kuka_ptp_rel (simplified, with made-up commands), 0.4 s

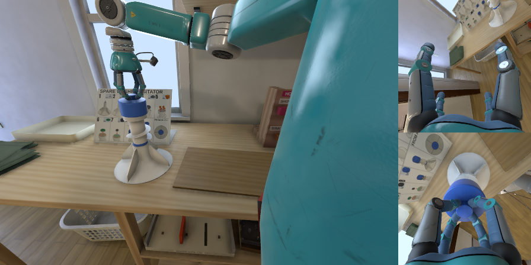R joints 69 53 -49 76 -103 98 97, 566 -332 286, 8 -1 -100, -44 90 -5, 22, tips 0 -17 121, 17 0 121, 0 18 121, -18 0 121. L joints -1 100 22 143 -94 37 -69, 383 254 457, 70 -53 -48, -66 -74 -15, 126, tips 0 73 123, 73 0 123, 0 -73 123, -73 0 123. Torso joints 543. Base. Head -57 26. Camera 127 -77 369, 50 -75 -43, -83 -55 0

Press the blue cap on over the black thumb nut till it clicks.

R: PTP_REL {A1 2.26, A2 -3.22, A3 -1.31, A4 -7.90, A5 1.31, A6 2.62, A7 -3.72}
R: GRIP(6.8)
L: PTP_REL {A1 0.00, A2 -0.04, A3 0.08, A4 0.06, A5 -0.03, A6 0.08, A7 0.07}
